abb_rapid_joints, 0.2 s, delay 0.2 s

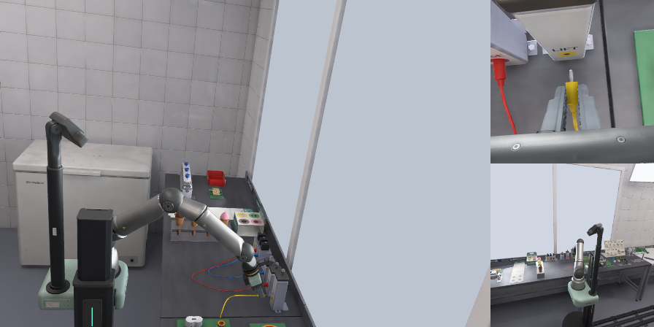R joints 111 44 6 82 6 30 -22, -139 -675 73, 0 -43 -90, -100 1 0, 12. Torso joints 478. Base. Camera -1538 -220 1188, 92 -20 -35, -16 -98 13
MoveAbsJ [111.1,44.1,6.1,82.0,6.4,29.6,-21.8], vmax, fine, tool0;
g_MoveTo 12.4;
Set_torso [477.8];
Set_base [0.0,0.0,0.0];

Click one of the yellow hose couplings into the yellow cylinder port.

MoveAbsJ [111.3,36.6,4.2,86.0,6.6,33.6,-19.9], vmax, fine, tool0;
g_MoveTo 0.4;
Set_base [-0.2,0.0,0.0];
